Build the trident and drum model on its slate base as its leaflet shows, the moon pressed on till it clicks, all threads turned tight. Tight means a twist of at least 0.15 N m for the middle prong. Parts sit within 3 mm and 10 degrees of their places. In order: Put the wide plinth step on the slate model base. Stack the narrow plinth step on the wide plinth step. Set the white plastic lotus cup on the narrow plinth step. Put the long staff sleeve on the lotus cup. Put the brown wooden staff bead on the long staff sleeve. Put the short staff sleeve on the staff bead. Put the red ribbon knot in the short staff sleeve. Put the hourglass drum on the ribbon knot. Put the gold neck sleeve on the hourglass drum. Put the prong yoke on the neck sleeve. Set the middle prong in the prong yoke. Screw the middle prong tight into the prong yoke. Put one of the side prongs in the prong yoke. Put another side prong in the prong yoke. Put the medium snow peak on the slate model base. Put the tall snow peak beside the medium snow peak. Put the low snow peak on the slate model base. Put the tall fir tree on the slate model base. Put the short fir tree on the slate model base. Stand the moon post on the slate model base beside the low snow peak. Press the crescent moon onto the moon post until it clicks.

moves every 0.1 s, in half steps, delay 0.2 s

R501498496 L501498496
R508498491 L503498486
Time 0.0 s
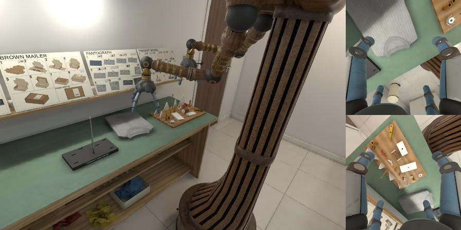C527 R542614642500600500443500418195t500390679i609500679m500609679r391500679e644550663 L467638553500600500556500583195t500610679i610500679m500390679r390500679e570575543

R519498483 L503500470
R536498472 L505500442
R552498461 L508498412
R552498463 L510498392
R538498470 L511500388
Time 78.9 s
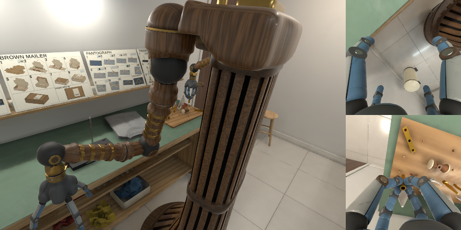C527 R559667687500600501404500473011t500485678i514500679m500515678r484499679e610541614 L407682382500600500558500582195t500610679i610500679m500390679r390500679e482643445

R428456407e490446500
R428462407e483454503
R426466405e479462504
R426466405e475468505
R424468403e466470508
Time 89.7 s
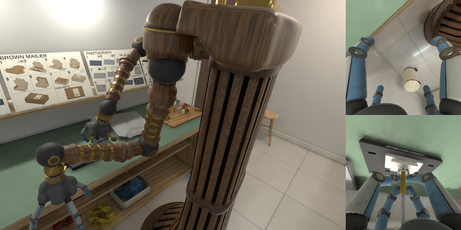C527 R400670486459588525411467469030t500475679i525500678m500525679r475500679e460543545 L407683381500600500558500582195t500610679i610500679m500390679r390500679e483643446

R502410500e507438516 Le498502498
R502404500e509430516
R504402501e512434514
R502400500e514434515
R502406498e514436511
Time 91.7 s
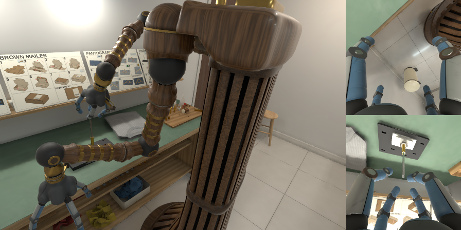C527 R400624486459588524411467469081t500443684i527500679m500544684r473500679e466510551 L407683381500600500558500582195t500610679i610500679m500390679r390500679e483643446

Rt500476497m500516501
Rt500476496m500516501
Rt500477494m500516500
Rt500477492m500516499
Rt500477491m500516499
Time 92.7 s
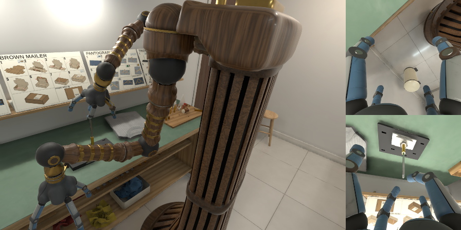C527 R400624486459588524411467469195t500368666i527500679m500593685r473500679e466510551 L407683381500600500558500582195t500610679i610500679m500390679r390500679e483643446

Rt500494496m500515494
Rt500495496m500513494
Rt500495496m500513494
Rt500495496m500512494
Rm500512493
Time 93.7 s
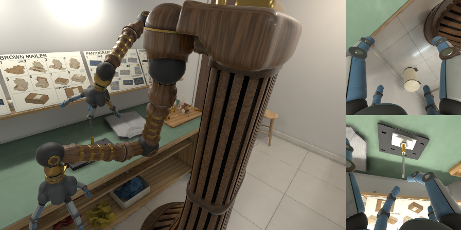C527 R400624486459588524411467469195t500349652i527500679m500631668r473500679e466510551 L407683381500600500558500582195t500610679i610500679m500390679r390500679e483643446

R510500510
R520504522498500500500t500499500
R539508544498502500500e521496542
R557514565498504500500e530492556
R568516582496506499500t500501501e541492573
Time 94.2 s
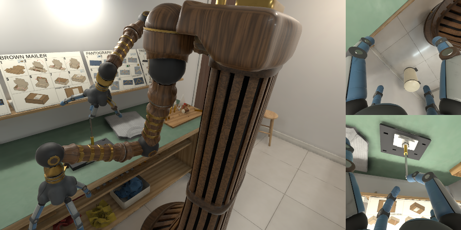C527 R403625489459588524411467469195t500349653i527500679m500640661r473500679e467510554 L407683381500600500558500582195t500610679i610500679m500390679r390500679e483643446

R575518589494506497500e550492580
R577518591494508497500e556494582
R575518591492510497500e562494581
R575518591492510497500t500501500e567498577
R575518591492510497500e573502579
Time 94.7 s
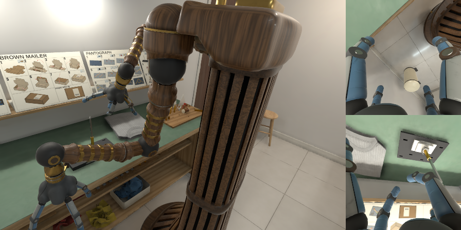C527 R419629510461589523409466475195t500350653i527500679m500640661r473500679e479508573 L407682381500600500558500582195t500610679i610500679m500390679r390500679e483643446

R574518593492510497500t500500499e580500576
R574518593492512497500t500497497e583498568
R574520593493512495500e588498565
R572518593493512495500e592496562
R573518591492512497500e597494557
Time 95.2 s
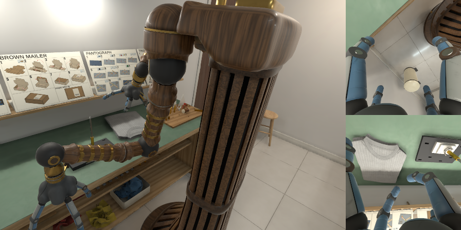C527 R441635537466592520406468488195t500352655i527500679m500640661r473500679e500507595 L407683381500600500558500582195t500610679i610500679m500390679r390500679e482643445

R573520591492512497500e600492551
R572518593494512497500e600490543
R572518593494512497500e597488534
R573518591493512495500e595486526
R573518591493512495500e592484519
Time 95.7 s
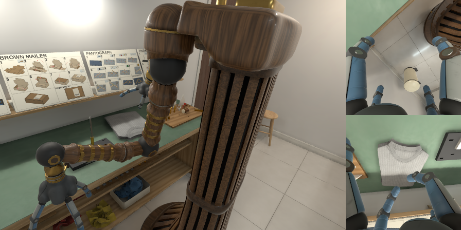C527 R460641563471594517404470501195t500351654i527500679m500640661r473500679e527505610 L407682381500600500558500582195t500610679i610500679m500390679r390500679e482643445

R571518588492512497500e583482511
R567518588494512497500e593500515
R567518588495512495500e622534524
R571518588495514495500e646562525
R572518593494514497500e652576514
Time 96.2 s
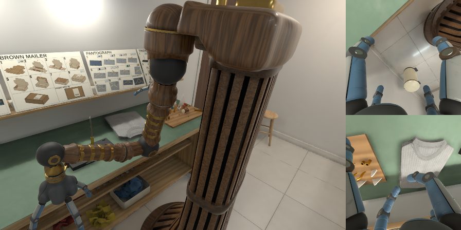C527 R479646588476596514404475513195t500351654i527500679m500640661r473500679e553502616 L407682381500600500558500582195t500610679i610500679m500390679r390500679e482643445

R572520593494512497500e632564500
R571518590494512497500e601540490
R569518588495512495500e584532487
R567518588495514495500
R569518590497514495500
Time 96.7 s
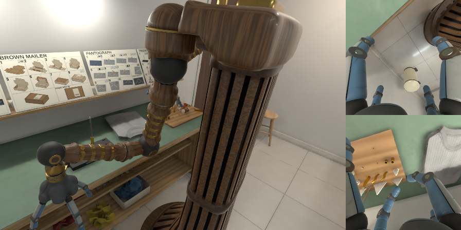C527 R499652613482598510406480526195t500351654i527500679m500640661r473500679e590516618 L407682382500600500558500582195t500610679i610500679m500390679r390500679e482643445

R568518592497512495500
R569518590497512495500e543528490
R570518592497514495500e547540488
R570518592497514495500
R568518592497514495500
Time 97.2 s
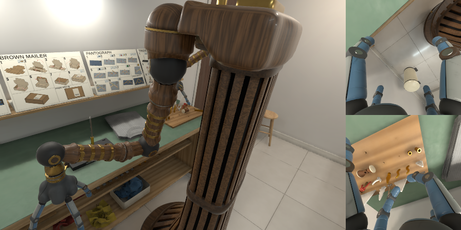C527 R518658639487599507409485538195t500351654i527500679m500640661r473500679e605521615 L407682382500600500558500582195t500610679i610500679m500390679r390500679e482643445

R566518592497512493500
R566520592497512493500e497532504
R564520593497514493500e491538506
R562520595497514493500e484544507 Le500498502
R560524594499512494500e476548510
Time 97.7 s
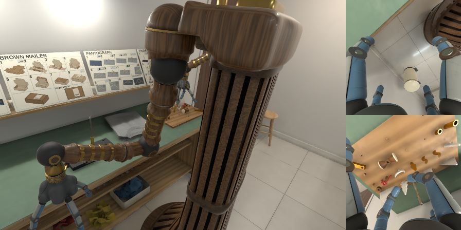C527 R536664665493600503413492549195t500351654i527500679m500640661r473500679e611531613 L407682382500600500558500582195t500610679i610500679m500390679r390500679e482643445

R556532594499512494500e468560510
R552538591499512494500e453566514
R545548577499510494500e445572512
R533554563501508496500e442572508
R521552540503506496500
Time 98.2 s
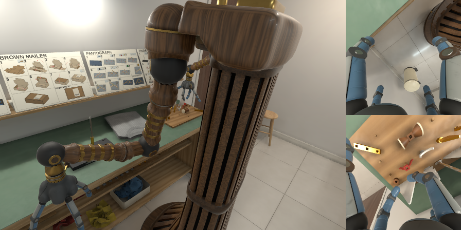C527 R552673691498600499419498559195t500351654i527500679m500640661r473500679e604547616 L407682382500600500558500582195t500610679i610500679m500390679r390500679e482643445

R512542523
R506528509
R501512504502502498500
R500502500
hold
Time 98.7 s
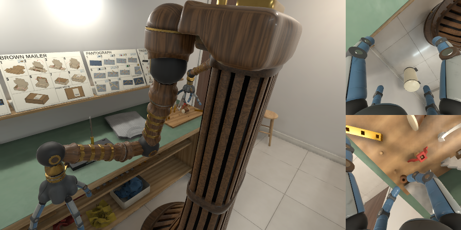C527 R557685699499600499421500562195t500351654i527500679m500640661r473500679e593562616 L407682382500600500558500582195t500610679i610500679m500390679r390500679e482643445

hold
hold
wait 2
R499496496
R497496493
hold
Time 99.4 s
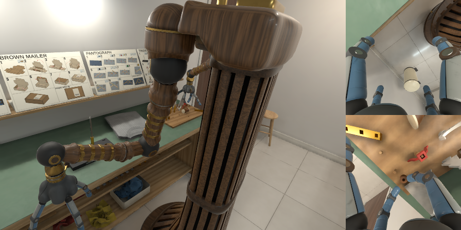C527 R556685700500600499422500562195t500351654i527500679m500640661r473500679e592562616 L407682382500600500558500582195t500610679i610500679m500390679r390500679e482643445

hold
hold
R500496498
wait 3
R501498496t500498498
R501502496
R501508496
R501516496
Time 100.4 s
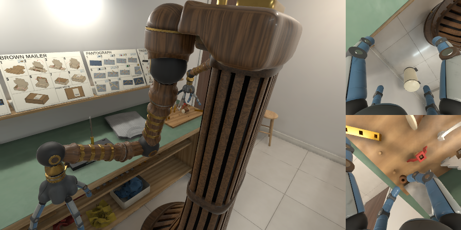C527 R556685699500600499422500562195t500351654i527500679m500640661r473500679e593562616 L407682382500600500558500582195t500610679i610500679m500390679r390500679e482643445

R501520494
R499516494
R498508498
R500502498
R501498496
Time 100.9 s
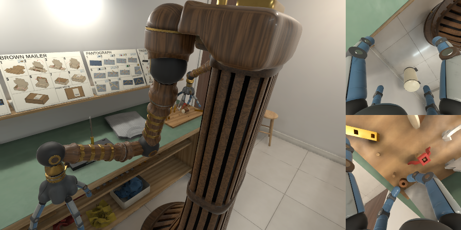C527 R556690699500600499422500562195t500351654i527500679m500640661r473500679e591566616 L407682382500600500558500582195t500610679i610500679m500390679r390500679e482643445

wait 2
Ri498500500r502500500
hold
Ri498500500r502500500
Ri498500500r502500500
Ri498500500r502500500
Ri498500500r502500500
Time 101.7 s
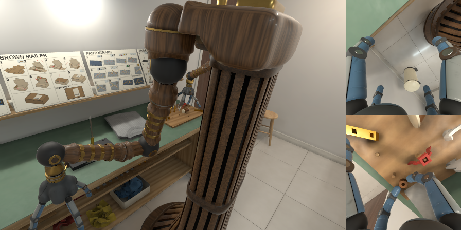C527 R556690699500600499422500562195t500351654i525500679m500640661r475500679e591566616 L407682382500600500558500582195t500610679i610500679m500390679r390500679e482643445

Ri498500500r502500500
Ri498500500r502500500
Ri498500500r502500500
Ri498500500r502500500
Ri498500500r502500500
Ri498500500r502500500
Ri498500500r502500500
Ri498500500r502500500
hold
Ri498500500r502500500
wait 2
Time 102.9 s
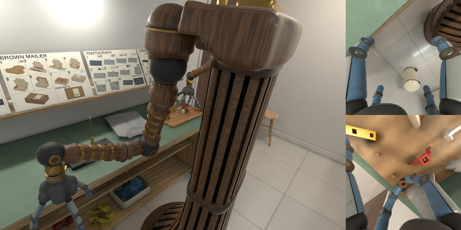C527 R556690699500600499422500562195t500351654i521500680m500640661r479500680e591566616 L407682382500600500558500582195t500610679i610500679m500390679r390500679e482643445

R500494498
R500488498
R501478496
R501472496e503480505
R501476496
R501486496
hold
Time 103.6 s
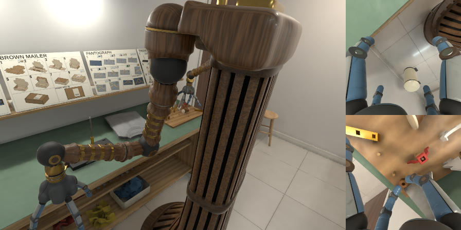C527 R556687699500600500422500562195t500351654i521500680m500640661r479500681e593563616 L407682382500600500558500582195t500610679i610500679m500390679r390500679e482643445

hold
R500496498
hold
hold
hold
R496480489
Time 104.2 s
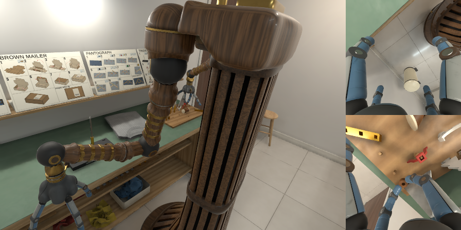C527 R556685699500600499422500562195t500351654i521500680m500640661r479500681e593562616 L407682382500600500558500582195t500610679i610500679m500390679r390500679e482643445

R492460478
R481438458
R469426435e543420498
R460428417e535416498
R454442406498498500500e525428496
